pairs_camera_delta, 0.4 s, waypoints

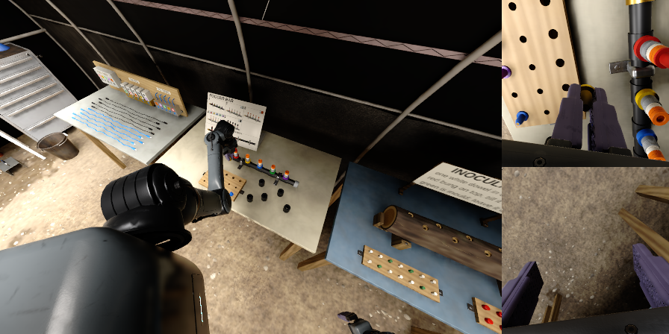R 342 572 569, 0 58 82, -29 -78 55, 94. L -121 -55 948, -1 58 82, 74 -54 39, 12. Base. Head 73 55. Camera 1720, 0 -58 -82

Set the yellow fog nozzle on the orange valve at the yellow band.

R: position x=+0 y=+0 z=+0 | L: position x=+84 y=-38 z=+19 rotation rx=+0.2 ry=+0.2 rz=-0.2 grip=-12 | base forward=+0 left=+0 turn_left=+0.0
